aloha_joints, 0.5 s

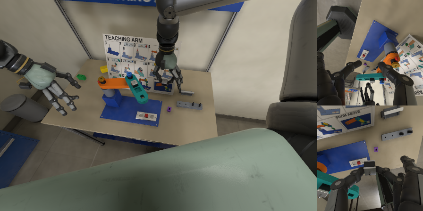R joints 123 26 -120 105 -69 32 -74, 489 -130 1069, -13 2 -99, -50 -86 4, 22, tips 0 -21 144, 23 78 145, 0 19 146, -23 77 145. L joints 132 62 -125 112 -66 34 -36, 480 263 1108, 0 -41 -91, 100 0 0, 39, tips 0 29 145, 23 -102 129, 0 -28 147, -23 -100 132. Torso joints 773. Base. Camera 121 -14 1483, 49 -11 -86, -22 -98 0
[2.312, 1.091, -2.183, 1.962, -1.154, 0.599, -0.636, 0.31, 0.000, 0.029, 0.145, 0.023, -0.102, 0.129, 0.000, -0.028, 0.147, -0.023, -0.100, 0.132, 2.152, 0.453, -2.098, 1.835, -1.201, 0.560, -1.290, 0.18, 0.000, -0.021, 0.144, 0.023, 0.078, 0.145, 0.000, 0.019, 0.146, -0.023, 0.077, 0.145, 0.773, 0.000, 0.000, 0.000]

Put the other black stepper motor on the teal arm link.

[2.313, 1.090, -2.182, 1.961, -1.155, 0.600, -0.635, 0.31, 0.000, 0.029, 0.145, 0.023, -0.102, 0.130, 0.000, -0.028, 0.146, -0.023, -0.103, 0.129, 2.239, 0.128, -2.031, 1.741, -1.168, 0.820, -1.630, 0.06, 0.000, -0.006, 0.139, 0.023, 0.078, 0.145, 0.000, -0.005, 0.136, -0.023, 0.077, 0.145, 0.772, 0.000, 0.000, 0.000]
